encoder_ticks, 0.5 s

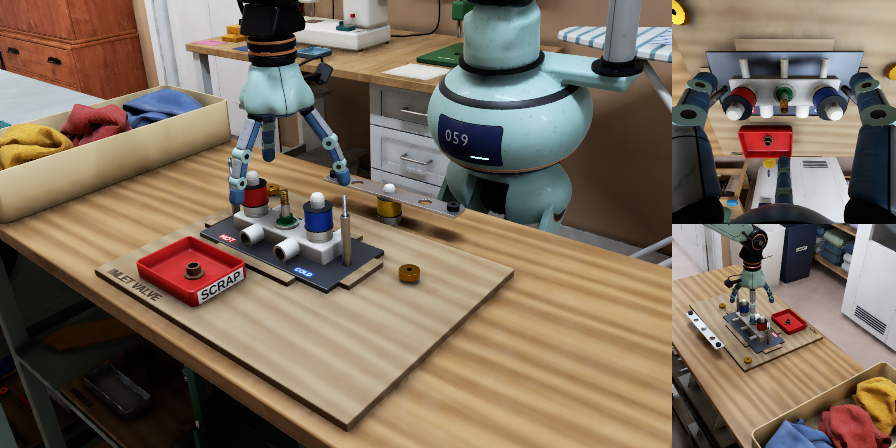R joints -3 39 78 -1 55 -59, 575 31 122, 0 0 -100, 47 88 0, 142, tips 0 -82 147, 70 41 147, -70 41 147. Torso joints 270. Base. Camera 1068 603 436, -64 -62 -46, -68 73 -4
2012,2490,2938,2039,2673,1380,142,0,-82,147,70,41,147,-70,41,147,270,0,0,2048

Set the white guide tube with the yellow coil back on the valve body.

2001,2435,3023,2037,2643,1393,105,0,-63,147,50,29,147,-50,29,147,270,0,0,2048
